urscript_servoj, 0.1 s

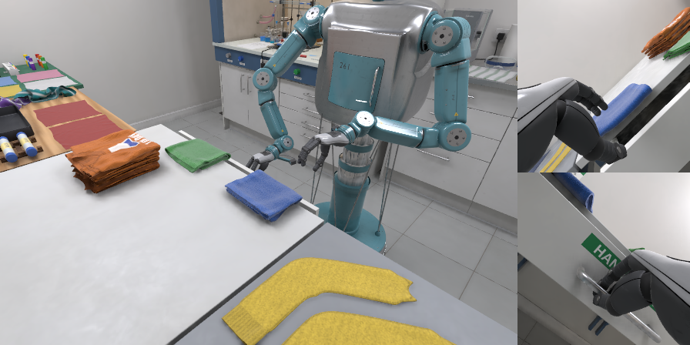R joints 49 25 -120 73 -45 -77 141, 489 -178 708, 67 1 -74, 74 -1 67, 0, tips 15 44 123, 21 53 124, 2 49 125. L joints 9 24 -47 118 -39 -50 60, 459 74 876, 58 -11 -81, -79 15 -59, 62, tips 15 -8 124, 21 -85 125, 4 -85 125. Torso joints 331. Base. Camera 1133 554 1364, -58 -61 -54, -73 69 0
servoj([0.8584, 0.4440, -2.0956, 1.2683, -0.7788, -1.3426, 2.4646]) # right
rq_move(255) # right
set_thumb([0.015, 0.044, 0.123]) # right
set_index([0.021, 0.053, 0.124]) # right
set_middle([0.002, 0.049, 0.125]) # right
servoj([0.1511, 0.4209, -0.8272, 2.0534, -0.6770, -0.8675, 1.0396]) # left
rq_move(90) # left
set_thumb([0.015, -0.008, 0.124]) # left
set_index([0.021, -0.085, 0.125]) # left
set_middle([0.004, -0.085, 0.125]) # left
set_torso([0.331])
set_base([0.000, 0.000, 0.0000])

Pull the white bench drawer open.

servoj([0.8353, 0.4746, -2.1112, 1.3509, -0.7963, -1.4113, 2.4375]) # right
set_thumb([0.021, 0.075, 0.106]) # right
set_index([0.019, 0.031, 0.113]) # right
set_middle([0.005, 0.039, 0.119]) # right
servoj([0.1475, 0.4221, -0.8274, 2.0571, -0.6811, -0.8680, 1.0408]) # left
rq_move(91) # left
set_middle([0.004, -0.085, 0.126]) # left
